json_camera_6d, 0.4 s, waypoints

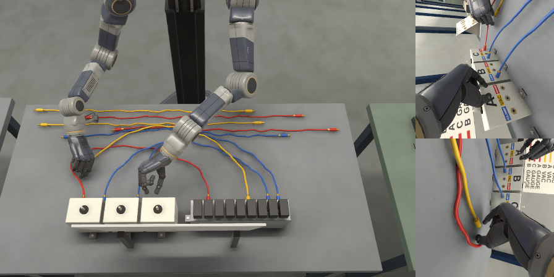R -470 121 1280, -44 83 34, 77 54 -34, 19, tips 17 22 125, 15 68 125, 6 43 74, -10 40 66, -21 39 59. L -182 168 1145, -3 97 25, 100 2 4, 7, tips 15 -31 124, 15 -63 126, 6 -44 74, -9 -40 66, -21 -39 59. Base. Camera 1202, 0 -47 -88
{"right": {"position": [-0.470, 0.121, 1.280], "rotation": [0.466, -0.114, 0.878, 0.768, 0.545, -0.337], "gripper": 0.019, "thumb": [0.017, 0.022, 0.125], "index": [0.015, 0.068, 0.125], "middle": [0.006, 0.043, 0.074], "ring": [-0.010, 0.040, 0.066], "little": [-0.021, 0.039, 0.059]}, "left": {"position": [-0.182, 0.168, 1.145], "rotation": [-0.034, -0.250, 0.968, 0.999, 0.017, 0.039], "gripper": 0.007, "thumb": [0.015, -0.031, 0.124], "index": [0.015, -0.063, 0.126], "middle": [0.006, -0.044, 0.074], "ring": [-0.009, -0.040, 0.066], "little": [-0.021, -0.039, 0.059]}, "base": [0.000, 0.000, 0.000]}

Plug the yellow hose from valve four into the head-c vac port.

{"right": {"position": [-0.466, 0.115, 1.285], "rotation": [0.469, -0.115, 0.876, 0.766, 0.545, -0.339], "gripper": 0.020, "thumb": [0.017, 0.021, 0.125], "index": [0.016, 0.068, 0.125], "middle": [0.006, 0.043, 0.074], "ring": [-0.010, 0.040, 0.066], "little": [-0.021, 0.039, 0.059]}, "left": {"position": [-0.182, 0.168, 1.146], "rotation": [-0.033, -0.250, 0.968, 0.999, 0.016, 0.039], "gripper": 0.007, "thumb": [0.015, -0.031, 0.124], "index": [0.015, -0.063, 0.126], "middle": [0.006, -0.043, 0.073], "ring": [-0.009, -0.041, 0.066], "little": [-0.021, -0.039, 0.059]}, "base": [0.000, 0.000, 0.000]}
